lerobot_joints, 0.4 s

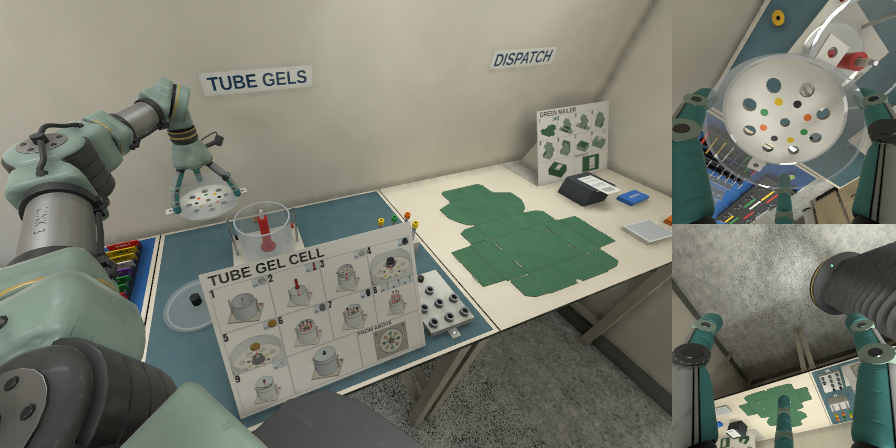R joints 6 116 19 106 -106 132 65, 307 -458 1301, 0 0 -100, 0 100 0, 142, tips 0 -82 147, 71 41 147, -71 41 147. L joints 102 73 -100 52 -125 113 -115, 429 684 1081, 0 0 -100, 54 -84 0, 142, tips 0 87 143, 74 -42 143, -73 -41 144. Torso joints 457. Base. Head 33 40. Camera 94 48 1502, 64 41 -65, 54 -84 0
{"right_j1.pos": 6.0, "right_j2.pos": 115.5, "right_j3.pos": 19.1, "right_j4.pos": 105.9, "right_j5.pos": -106.2, "right_j6.pos": 132.5, "right_j7.pos": 64.7, "right_grip.pos": 100, "right_thumb_x.pos": 0.0, "right_thumb_y.pos": -81.8, "right_thumb_z.pos": 146.7, "right_index_x.pos": 70.7, "right_index_y.pos": 40.8, "right_index_z.pos": 146.7, "right_middle_x.pos": -70.7, "right_middle_y.pos": 40.8, "right_middle_z.pos": 146.7, "left_j1.pos": 101.8, "left_j2.pos": 72.5, "left_j3.pos": -100.4, "left_j4.pos": 52.5, "left_j5.pos": -125.0, "left_j6.pos": 113.1, "left_j7.pos": -114.7, "left_grip.pos": 100, "left_thumb_x.pos": 0.0, "left_thumb_y.pos": 86.8, "left_thumb_z.pos": 142.8, "left_index_x.pos": 74.0, "left_index_y.pos": -42.3, "left_index_z.pos": 143.4, "left_middle_x.pos": -72.7, "left_middle_y.pos": -41.3, "left_middle_z.pos": 144.2, "t1.pos": 456.6, "forward.pos": 0.0, "left.pos": 0.0, "turn_left.pos": 0.0, "pan.pos": 32.8, "tilt.pos": 40.1}

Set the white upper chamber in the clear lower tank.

{"right_j1.pos": 5.8, "right_j2.pos": 115.5, "right_j3.pos": 19.1, "right_j4.pos": 105.9, "right_j5.pos": -106.1, "right_j6.pos": 132.4, "right_j7.pos": 64.7, "right_grip.pos": 100, "right_thumb_x.pos": 0.0, "right_thumb_y.pos": -81.8, "right_thumb_z.pos": 146.7, "right_index_x.pos": 70.7, "right_index_y.pos": 40.8, "right_index_z.pos": 146.8, "right_middle_x.pos": -70.7, "right_middle_y.pos": 40.8, "right_middle_z.pos": 146.8, "left_j1.pos": 101.8, "left_j2.pos": 72.4, "left_j3.pos": -100.4, "left_j4.pos": 52.4, "left_j5.pos": -125.1, "left_j6.pos": 113.1, "left_j7.pos": -114.8, "left_grip.pos": 98, "left_thumb_x.pos": 0.0, "left_thumb_y.pos": 54.8, "left_thumb_z.pos": 150.8, "left_index_x.pos": 39.4, "left_index_y.pos": -15.5, "left_index_z.pos": 151.4, "left_middle_x.pos": -42.7, "left_middle_y.pos": -18.3, "left_middle_z.pos": 151.2, "t1.pos": 456.7, "forward.pos": 0.0, "left.pos": 0.0, "turn_left.pos": 0.0, "pan.pos": 32.7, "tilt.pos": 40.1}
